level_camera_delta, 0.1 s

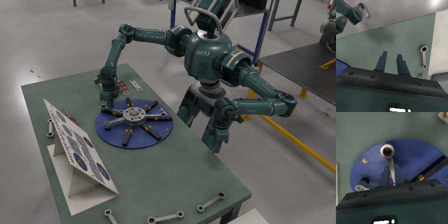R -271 901 1215, -1 100 -1, 36 1 93, 14. L 238 815 846, -1 100 0, 7 0 -100, 28. Base. Camera 955, 3 60 80, 100 -4 0

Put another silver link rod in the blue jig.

R505500498500500500486 L500500500 B500500500
